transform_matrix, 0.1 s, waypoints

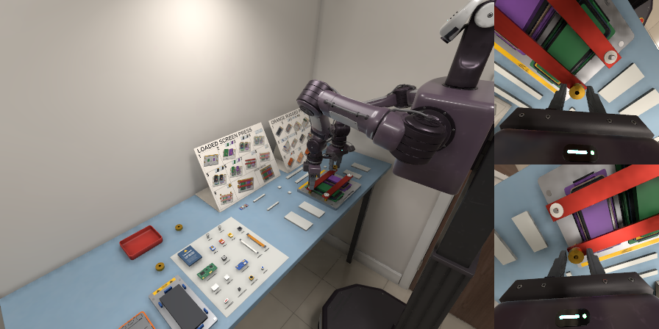R 458 -219 64, -1 0 -100, 29 96 0, 38. L 458 0 63, 0 0 -100, -62 78 0, 38. Base. Camera -40 921 774, 61 -61 -51, -71 -70 -1
right matrix: -0.956 0.293 -0.007 0.458 0.293 0.956 -0.001 -0.219 0.007 -0.003 -1.000 0.064; gripper: 0.038
left matrix: -0.784 -0.621 0.000 0.458 -0.621 0.784 0.002 0.000 -0.001 0.002 -1.000 0.063; gripper: 0.038
base: 0.000 0.000 0.000

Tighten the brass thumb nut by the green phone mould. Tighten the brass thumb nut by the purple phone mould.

right matrix: -0.914 -0.407 -0.002 0.457 -0.407 0.914 0.001 -0.219 0.001 0.002 -1.000 0.064
left matrix: -0.188 -0.982 -0.004 0.458 -0.982 0.188 0.002 0.000 -0.001 0.004 -1.000 0.062
base: 0.001 0.000 0.000
